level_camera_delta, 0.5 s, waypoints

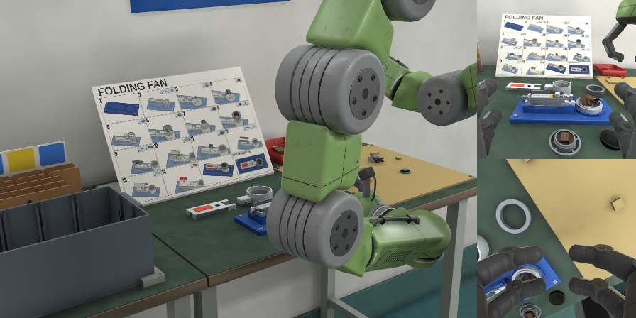R 202 434 1393, 0 100 0, 100 0 5, 23, tips 18 -20 131, 18 19 131, -18 20 131, -18 -19 130. L 151 448 1141, -54 0 84, 84 0 54, 123, tips 18 69 147, 18 -70 147, -18 -70 147, -18 69 147. Base. Camera 1327, -1 31 95, 100 3 0

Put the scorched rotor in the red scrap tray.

R442537429500480499501t500500500i500500499m500500499r500500500 L500500500500500500465t500485500i500522500m500523500r500477500 B500500500
